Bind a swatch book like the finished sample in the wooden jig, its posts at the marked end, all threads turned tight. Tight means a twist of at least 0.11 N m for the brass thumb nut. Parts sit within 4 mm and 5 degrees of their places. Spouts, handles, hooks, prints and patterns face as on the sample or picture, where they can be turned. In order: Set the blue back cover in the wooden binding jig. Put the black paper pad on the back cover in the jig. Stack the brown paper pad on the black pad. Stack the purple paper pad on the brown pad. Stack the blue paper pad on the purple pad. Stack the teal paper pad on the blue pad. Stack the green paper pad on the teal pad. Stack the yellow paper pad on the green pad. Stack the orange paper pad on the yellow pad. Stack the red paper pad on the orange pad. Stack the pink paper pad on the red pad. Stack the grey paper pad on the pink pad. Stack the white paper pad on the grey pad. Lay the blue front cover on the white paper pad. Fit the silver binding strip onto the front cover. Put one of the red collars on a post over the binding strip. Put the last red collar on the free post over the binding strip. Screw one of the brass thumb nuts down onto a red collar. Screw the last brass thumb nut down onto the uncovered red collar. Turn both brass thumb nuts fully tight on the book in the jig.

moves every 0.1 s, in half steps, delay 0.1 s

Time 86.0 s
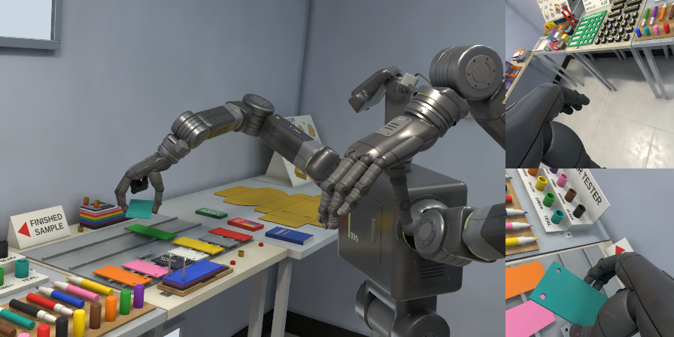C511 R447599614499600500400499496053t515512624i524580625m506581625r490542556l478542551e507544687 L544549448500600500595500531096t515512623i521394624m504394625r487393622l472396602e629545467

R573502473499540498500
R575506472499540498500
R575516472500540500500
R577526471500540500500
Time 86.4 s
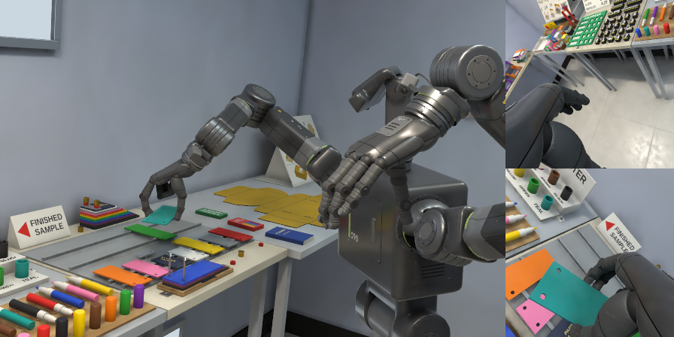C511 R462601608499600500403499524053t515512624i524581625m506581625r490542556l478542551e506537678 L544549447500600500595500531096t515512623i521394624m504394625r487393622l472396602e629545467

R579540470501540497500
R577548471499536498500e481484425
R563544478499526498500
R547532486500518500500
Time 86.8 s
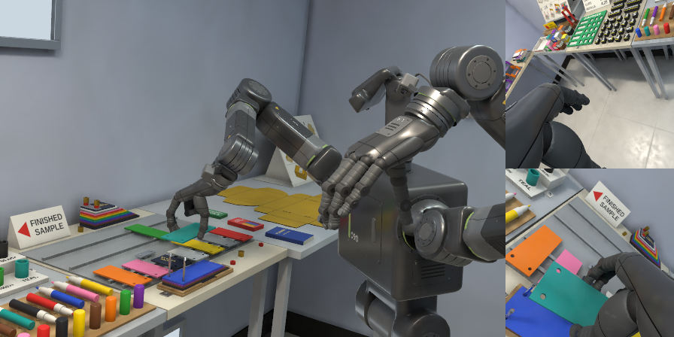C511 R477610602499600500411499546053t515512624i524580625m506581625r490542556l478542551e502534664 L544549447500600500595500531096t515512623i521394624m504394625r487393622l472396602e629545467

R524516495
R509506500
hold
R499498503499500498500
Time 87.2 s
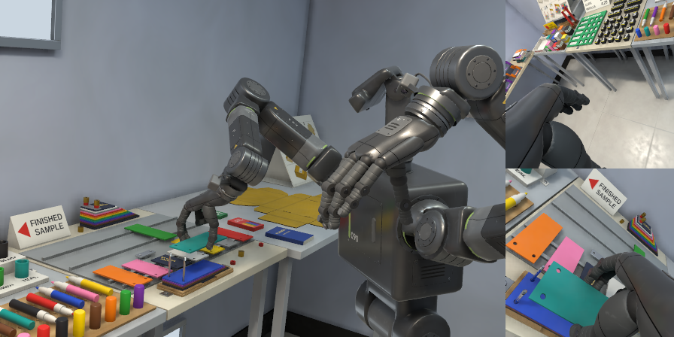C511 R480612601499600501413499550053t515512624i524580625m506581625r490542556l478542551e501534661 L544549448500600500595500531096t515512623i521394624m504394625r487393622l472396602e629545467

hold
R500498500
R498500496
R495502489
